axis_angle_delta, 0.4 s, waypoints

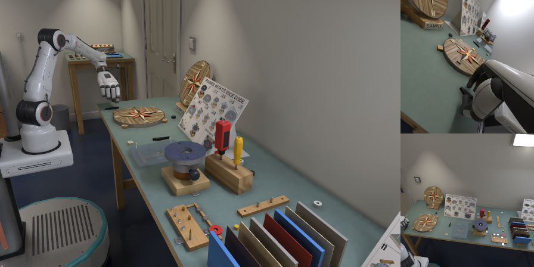R 477 291 852, 1 -9 -100, 14 -99 9, 11, tips 24 43 155, 25 90 157, 9 61 105, -14 57 94, -30 55 85. Base. Camera 141 -1448 1434, 44 80 -41, 89 -46 4

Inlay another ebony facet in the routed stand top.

position: -0.7 -1.7 -2.2; rotation: 0.12 -0.28 -0.95 1.0; gripper: 1.1; thumb: 0.0 0.0 0.0; index: 0.0 -0.1 0.0; middle: 0.0 0.0 0.0; ring: 0.0 0.0 0.0; little: 0.0 0.0 -0.1
base: 0.0 0.0 0.0
